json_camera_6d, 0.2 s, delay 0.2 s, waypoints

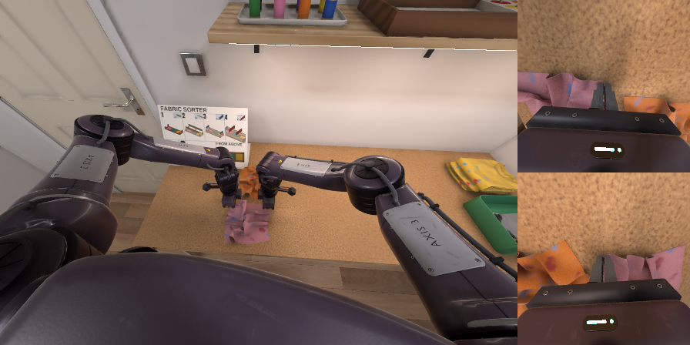R 42 148 775, 0 61 79, -8 79 -61, 3. L -116 143 779, 0 62 79, 7 -79 61, 2. Base. Camera 729, 0 -59 -81
{"right": {"position": [0.042, 0.148, 0.775], "rotation": [0.997, 0.059, -0.050, -0.078, 0.790, -0.608], "gripper": 0.003}, "left": {"position": [-0.116, 0.143, 0.779], "rotation": [-0.997, -0.059, 0.043, 0.073, -0.786, 0.614], "gripper": 0.002}, "base": [0.000, 0.000, 0.000]}

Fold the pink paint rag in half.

{"right": {"position": [0.041, 0.149, 0.776], "rotation": [0.997, 0.060, -0.047, -0.076, 0.787, -0.612], "gripper": 0.000}, "left": {"position": [-0.116, 0.145, 0.779], "rotation": [-0.997, -0.059, 0.042, 0.072, -0.789, 0.610], "gripper": 0.000}, "base": [0.000, 0.000, 0.000]}
